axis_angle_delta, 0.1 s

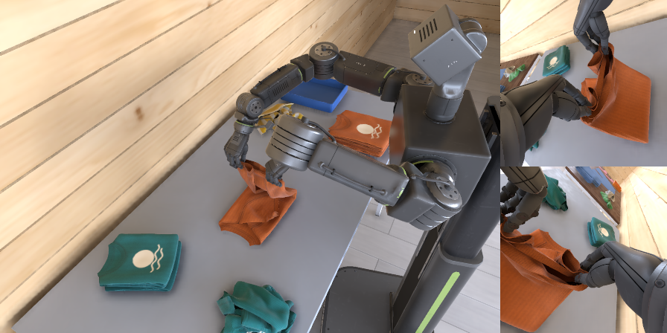R 570 -50 172, -2 -7 -100, 35 93 -7, 0, tips 12 33 105, 18 45 106, 4 45 105, -11 39 102, -23 41 92. L 440 -13 173, -5 -17 -98, -87 -48 13, 0, tips 11 -35 105, 17 -44 106, 3 -46 106, -11 -38 103, -24 -40 92. Base. Camera 276 778 981, 22 -70 -68, -96 -26 -5

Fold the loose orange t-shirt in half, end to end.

right position: 0.7 2.8 -2.1; rotation: -0.93 0.36 0.00 1.6; thumb: 0.4 3.5 -1.9; index: -0.2 -1.7 -0.9; middle: 0.0 -1.0 -0.5; ring: 0.0 0.1 0.0; little: -0.1 0.0 0.0
left position: 0.8 3.0 -2.1; rotation: -0.98 0.19 0.00 3.0; thumb: 0.7 -3.4 -2.0; index: -0.1 1.9 -0.9; middle: 0.0 1.0 -0.6; ring: 0.0 0.0 -0.1; little: 0.0 -0.1 0.0
base: 0.0 0.0 0.0
